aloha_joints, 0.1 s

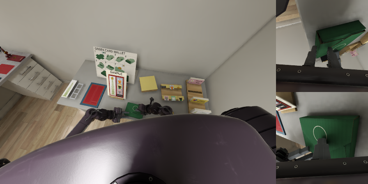R joints -22 0 0 92 -47 -37 -114, 346 -53 48, 30 58 -76, -34 -68 -65, 0. L joints 1 28 -35 78 -54 -4 -42, 324 36 43, 1 -77 -64, 84 -34 42, 25. Torso joints 930. Base. Camera 115 -14 821, 46 -10 -88, -20 -98 0
[0.021, 0.495, -0.608, 1.356, -0.945, -0.075, -0.735, 0.23, -0.392, 0.006, 0.002, 1.602, -0.813, -0.642, -1.984, 0.00, 0.930, 0.000, 0.000, 0.000]

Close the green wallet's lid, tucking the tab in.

[0.122, 0.516, -0.606, 1.270, -1.057, -0.050, -0.686, 0.23, -0.384, 0.007, -0.001, 1.584, -0.812, -0.646, -1.985, 0.00, 0.929, 0.000, 0.000, 0.000]
